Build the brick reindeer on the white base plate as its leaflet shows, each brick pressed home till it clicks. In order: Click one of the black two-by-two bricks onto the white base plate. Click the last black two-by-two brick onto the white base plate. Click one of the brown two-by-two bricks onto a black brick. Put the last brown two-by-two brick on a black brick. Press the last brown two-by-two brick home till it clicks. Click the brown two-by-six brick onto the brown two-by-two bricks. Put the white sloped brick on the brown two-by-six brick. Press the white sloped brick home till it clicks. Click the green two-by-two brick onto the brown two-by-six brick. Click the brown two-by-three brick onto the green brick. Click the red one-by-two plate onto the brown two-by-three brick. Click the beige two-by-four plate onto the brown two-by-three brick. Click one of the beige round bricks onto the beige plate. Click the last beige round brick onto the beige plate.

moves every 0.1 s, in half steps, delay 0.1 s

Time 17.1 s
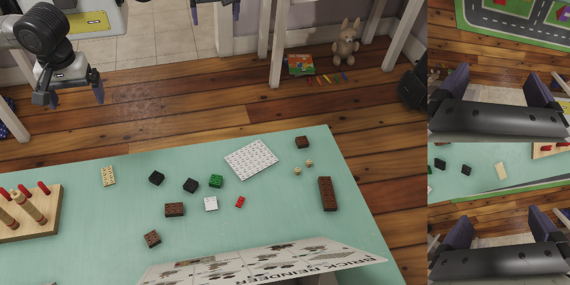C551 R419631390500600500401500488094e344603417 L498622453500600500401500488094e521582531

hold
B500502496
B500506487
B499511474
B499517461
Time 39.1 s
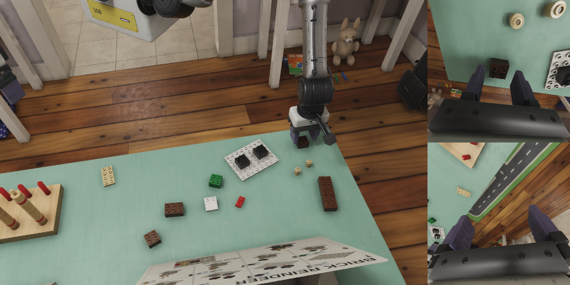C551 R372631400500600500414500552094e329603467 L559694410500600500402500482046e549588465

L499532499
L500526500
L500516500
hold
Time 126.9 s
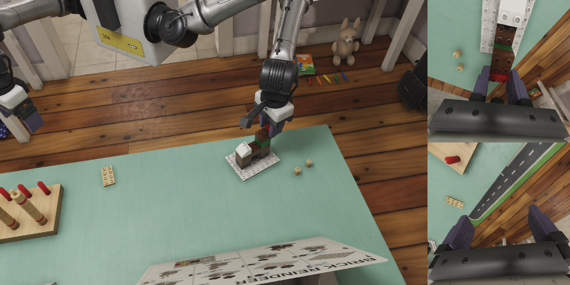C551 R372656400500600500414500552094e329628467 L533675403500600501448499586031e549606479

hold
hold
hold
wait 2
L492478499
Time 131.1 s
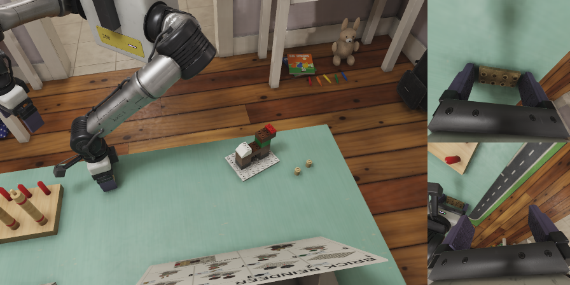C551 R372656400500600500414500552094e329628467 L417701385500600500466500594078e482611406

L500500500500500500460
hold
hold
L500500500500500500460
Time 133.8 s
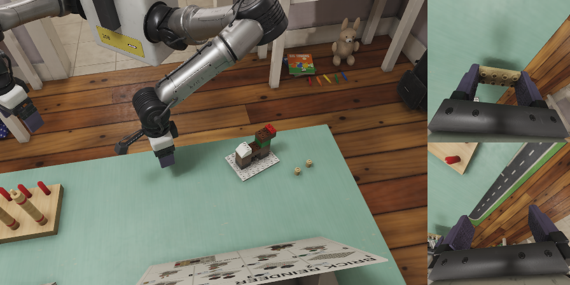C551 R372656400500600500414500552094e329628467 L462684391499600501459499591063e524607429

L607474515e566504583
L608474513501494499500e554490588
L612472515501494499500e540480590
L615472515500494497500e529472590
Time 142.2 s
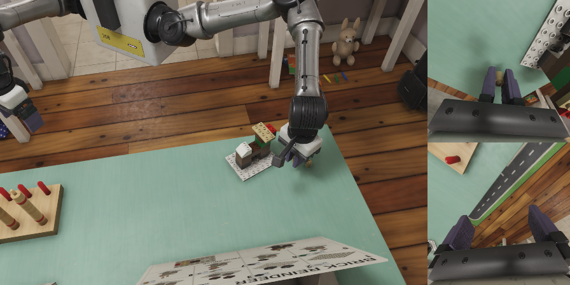C551 R372656400500600500414500552094e329628467 L548686386500600500436500577014e550616463

L446418524501484501500e483450529
L443424526501480501500
L442446528503480500500
L442470525503480500500
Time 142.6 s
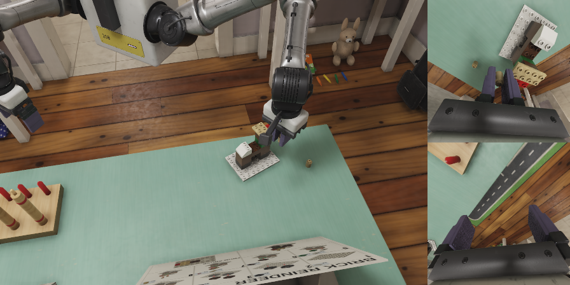C551 R372656400500600500414500552094e329628467 L536669391501600501427500569014e546606469

L459504517
L481526509501494501500
L494528502
L500514500
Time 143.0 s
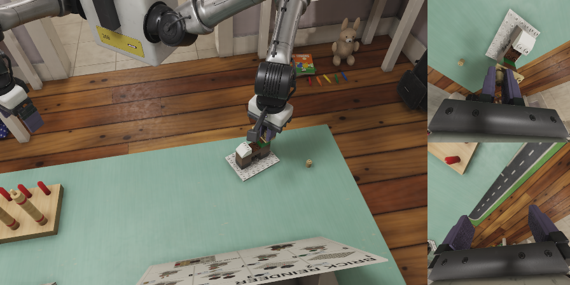C551 R372656400500600500414500552094e329628467 L529671394500600502422499563014e545602470

hold
hold
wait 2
L500502500
hold
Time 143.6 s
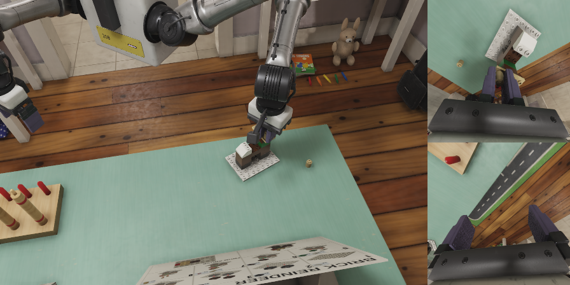C551 R372656400500600500414500552094e329628467 L529671394500600502422499563014e545603470

L500504500
L500504500
L500504500
L500504500
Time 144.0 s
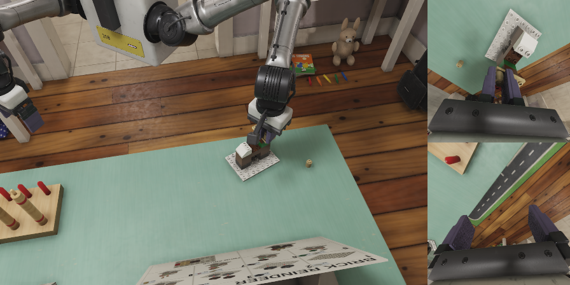C551 R372656400500600500414500552094e329628467 L529672394500600502422499563014e545603470

L500504500
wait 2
L500508500
L500512500
hold
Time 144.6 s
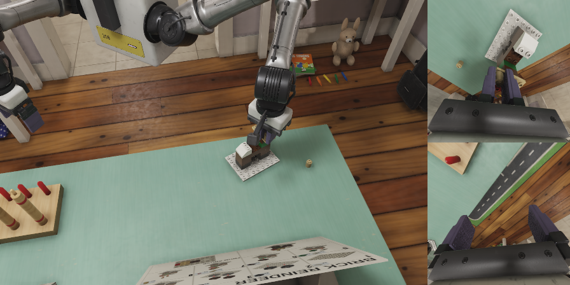C551 R372656400500600500414500552094e329628467 L529673394500600502422499563014e545603470

hold
L499502501499500499500
L499496501
hold
hold
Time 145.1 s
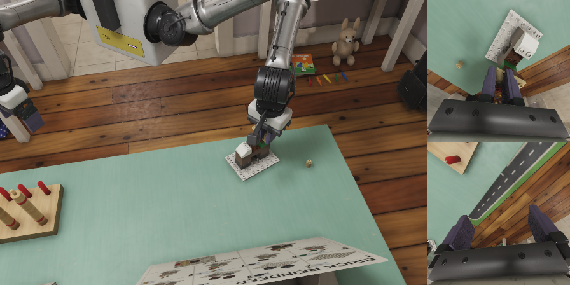C551 R372656400500600500414500552094e329628467 L529673394501600501422500563014e545603470

hold
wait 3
L500502500
L501502499500500500516
L500502500
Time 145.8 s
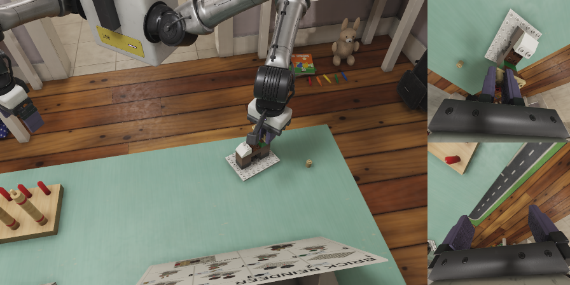C551 R372656400500600500414500552094e329628467 L529673394501600501422500563014e545603470

hold
hold
hold
hold
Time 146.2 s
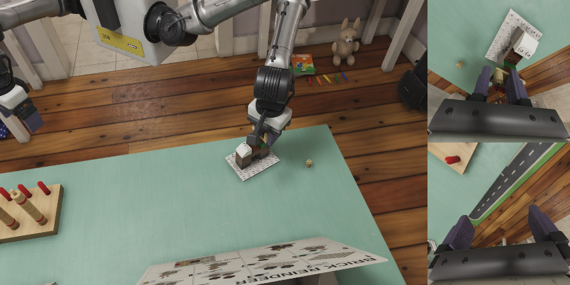C551 R372656400500600500414500552094e329628467 L529673394501600501422500563030e545603470

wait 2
L500478500
L504454499
L517432498499498501500e491480516
L533432495
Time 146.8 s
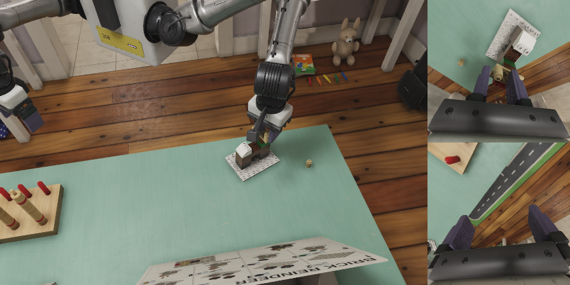C551 R372656400500600500414500552094e329628467 L529669394501600501422500563030e545602471

L557472492500496500500
L577522490500494500500
L581556492500492500500
L578570492500492500500
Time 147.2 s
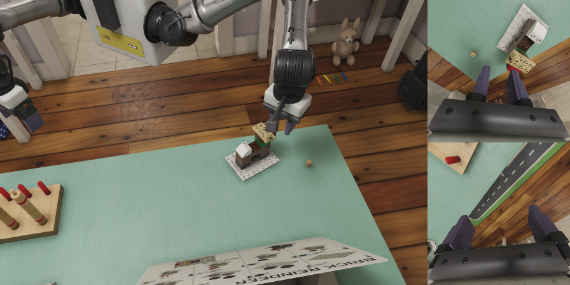C551 R372656400500600500414500552094e329628467 L540662392500600501420499560030e545602472

L571578493499494499500
L563584492499496499500e514536480
L550588493499496499500e511534477
L536586495e511534477
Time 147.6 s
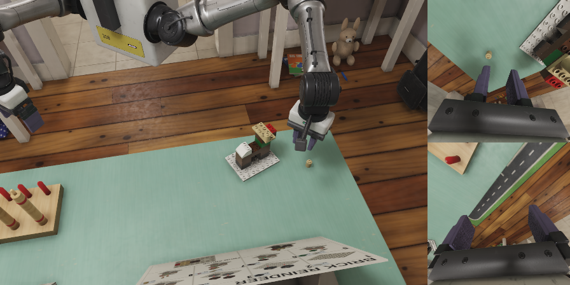C551 R372656400500600500414500552094e329628467 L555678391500600500417500557030e549610469

L520572498500498500500e508528482
L510554499
L503530500
hold
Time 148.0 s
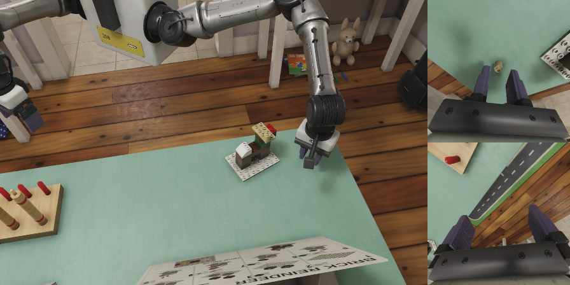C551 R372656400500600500414500552094e329628467 L560693390499600500417499555030e551616465

hold
hold
L500514500
L500526500
L499532501
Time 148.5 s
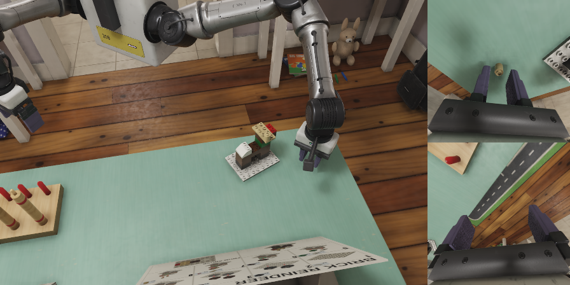C551 R372656400500600500414500552094e329628467 L561695390500600500417500555030e551617465

L499526501
L500516500
hold
hold
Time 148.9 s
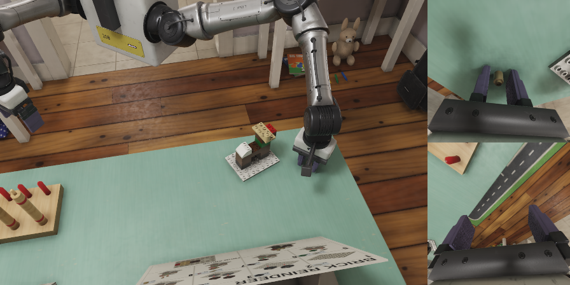C551 R372656400500600500414500552094e329628467 L560700390500600500417500555030e551619463

L500500500500500500470
hold
hold
hold
hold
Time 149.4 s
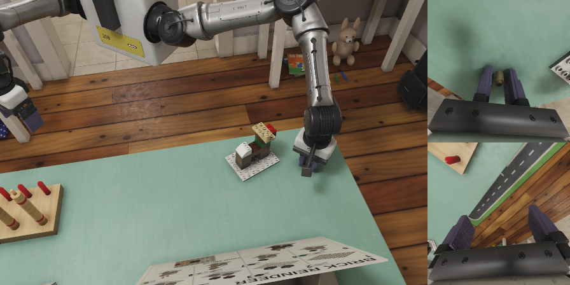C551 R372656400500600500414500552094e329628467 L561700390500600500417500555019e551619463

hold
hold
hold
L497476500
L494448502
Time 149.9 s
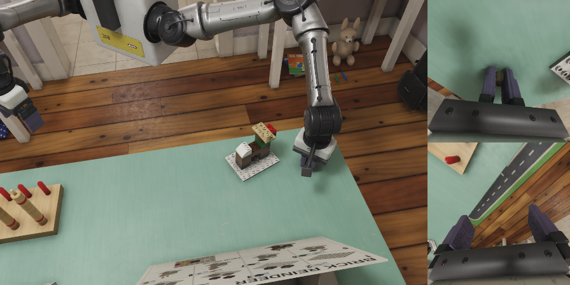C551 R372656400500600500414500552094e329628467 L561700390500600500417500555014e551619463

L484420506
L472408511500502500500
L454406517500504500500
L438414523500506500500e482450534
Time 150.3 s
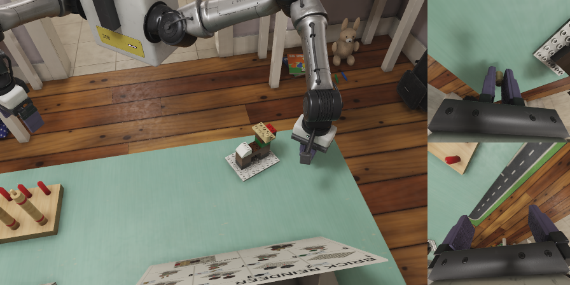C551 R372656400500600500414500552094e329628467 L557686391500600500417500556014e550613468

L425424527500506500500e480450534
L417432531501506501500e480454534
L413438532501506501500
L413446532501506501500
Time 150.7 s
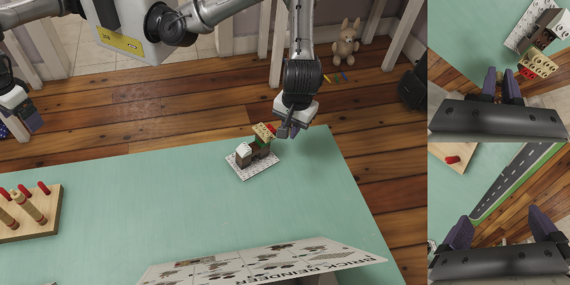C551 R372656400500600500414500552094e329628467 L542669397501600500419501559014e546603476

L417482531501506501500
L428520527501506501500
L454544517
L480546507
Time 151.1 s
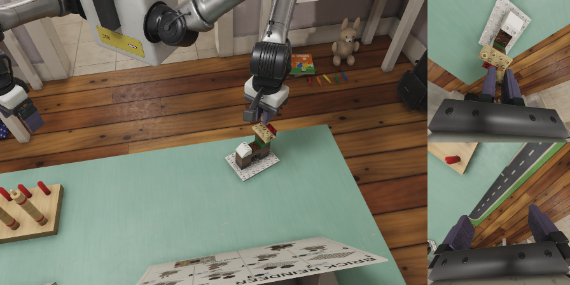C551 R372656400500600500414500552094e329628467 L526665403501600500422500562014e544598480

L496532501500500500500
L500514500
L501504499
hold
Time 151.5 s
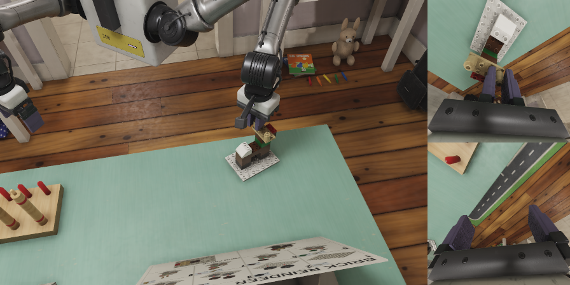C551 R372656400500600500414500552094e329628467 L523671404501600500422500563014e544599478

hold
L500500500
hold
L500502500501500501500
hold
L500502500501498501500
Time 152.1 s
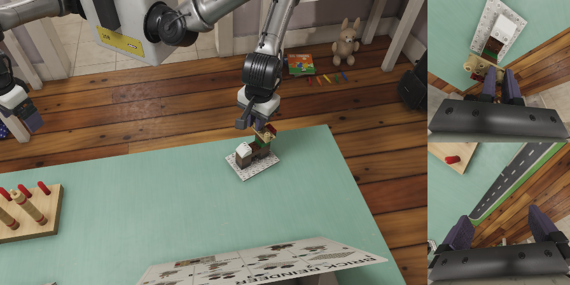C551 R372656400500600500414500552094e329628467 L523672404500600501422499563014e544599478

L500502500
L500504500
L500504500
L500504500
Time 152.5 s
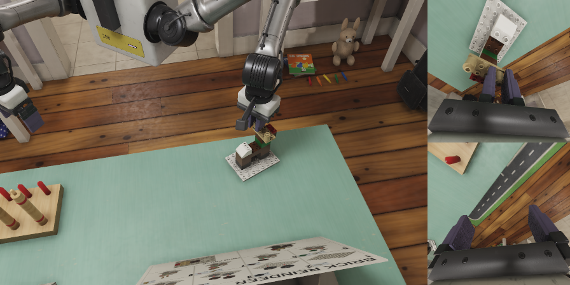C551 R372656400500600500414500552094e329628467 L523672404500600501422499562014e545600478

L500506500
hold
hold
hold
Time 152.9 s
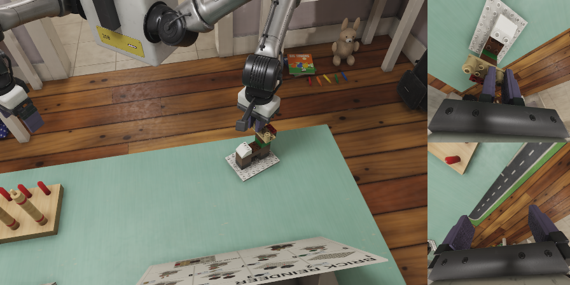C551 R372656400500600500414500552094e329628467 L523673404500600501422499562014e545600478

L500506500
L500508500
L500508500
L500506500
L500502500
L500498500
L500496500e496494498
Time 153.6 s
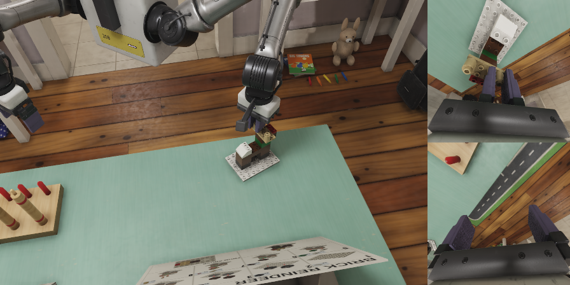C551 R372656400500600500414500552094e329628467 L523673404500600501422499562014e545600478

Le494492500
hold
hold
L500500500
L500502500500500500516
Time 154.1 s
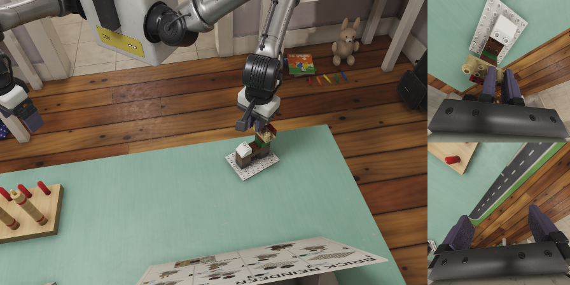C551 R372656400500600500414500552094e329628467 L523673404500600502422499562014e544599477

hold
hold
hold
hold
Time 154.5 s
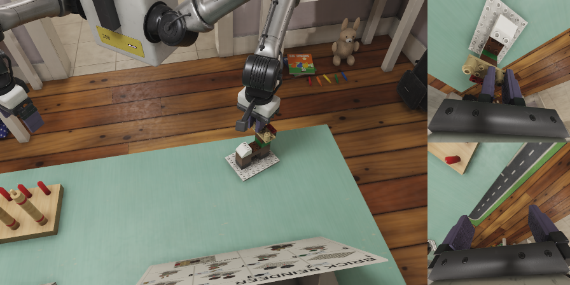C551 R372656400500600500414500552094e329628467 L523673404500600502422499562020e544599477

hold
hold
hold
L500474500
L499446501
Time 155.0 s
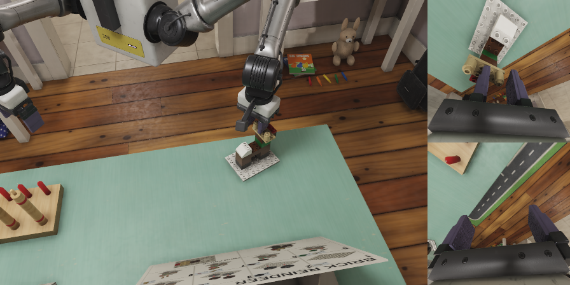C551 R372656400500600500414500552094e329628467 L523673404500600502422499562030e544599477

L489422512e508506530
L477414528500502500540e522528537
L459428550500502500540e524534543
L448452565503500500540e526540538
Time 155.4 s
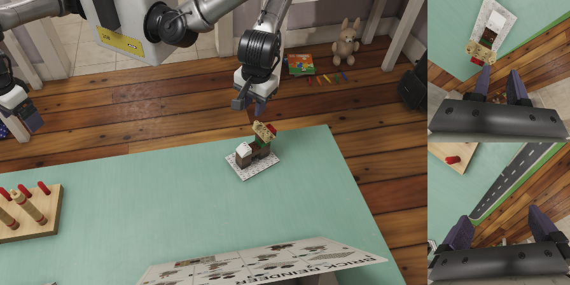C551 R372656400500600500414500552094e329628467 L520656408500600501422499563030e546600483

L451472562503500500540e524540530
L462482547500500500540e513524521
L479490524500500500540
L492496509501500501540
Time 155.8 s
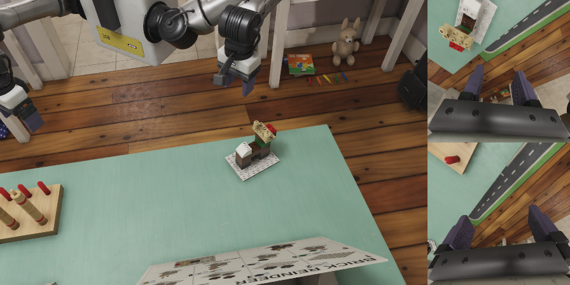C551 R372656400500600500414500552094e329628467 L511650419500600501422499563054e550607490

L499502501501500501535
hold
hold
L500500500
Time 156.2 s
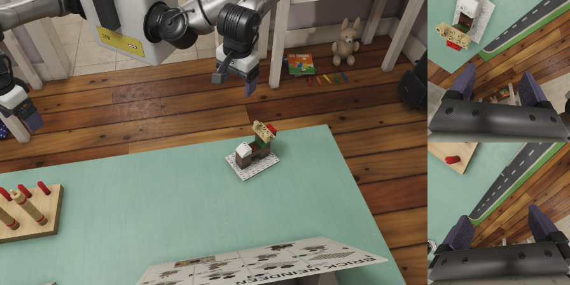C551 R372656400500600500414500552094e329628467 L510650420499600502422499563079e550607491

hold
hold
hold
hold
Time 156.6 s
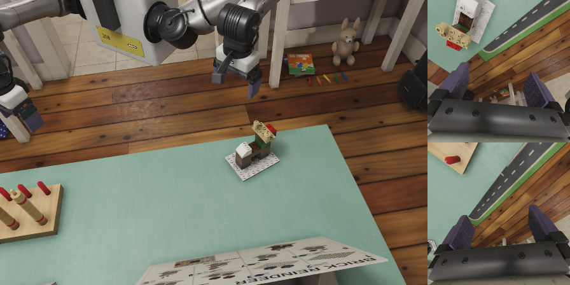C551 R372656400500600500414500552094e329628467 L510650419499600502422499563093e550607490

hold
hold
hold
hold
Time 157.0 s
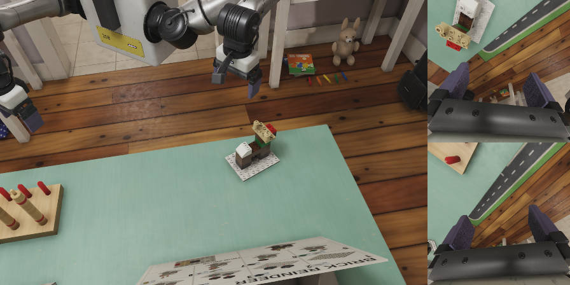C551 R372656400500600500414500552094e329628467 L510650419499600502422499563093e550607490

hold
hold
hold
hold
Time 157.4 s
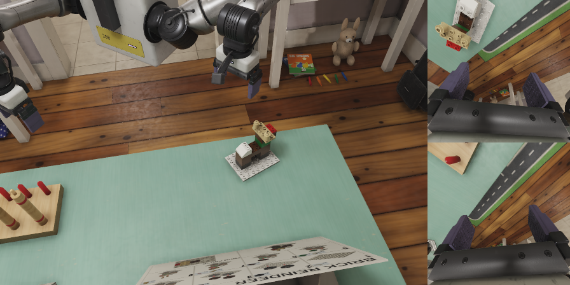C551 R372656400500600500414500552094e329628467 L510650419499600502422499563093e550607490

done
